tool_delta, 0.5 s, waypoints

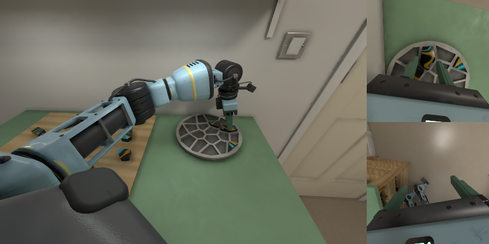R 459 280 -254, -1 100 0, 34 0 -94, 110. L 188 360 462, 20 98 -2, -11 0 -99, 46. Base. Head 40 38. Camera 422, 0 61 79, 100 0 0

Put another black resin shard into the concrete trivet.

R500500500 L317493439504486540530 B500500500
